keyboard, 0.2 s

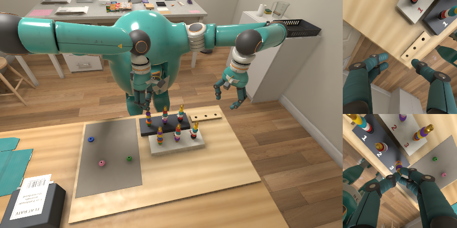R -75 465 468, 5 99 -10, -40 -7 -92, 0, tips 0 -6 145, 12 8 147, -12 3 146. L 241 451 495, 1 100 0, -76 1 65, 50, tips 0 34 145, 12 -33 147, -12 -33 147. Base. Camera 622, 4 74 67, 100 -5 0

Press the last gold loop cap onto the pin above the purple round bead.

R> f6 L> x1
